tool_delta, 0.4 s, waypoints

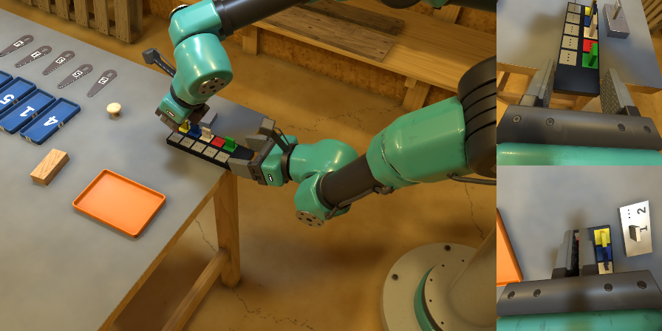R -156 656 672, -43 87 23, 48 0 88, 5. L -9 696 610, -82 34 45, 48 0 88, 60. Camera 1545, 0 77 64, 100 0 0

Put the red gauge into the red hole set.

R491510467500500500495 L500500500500500500488
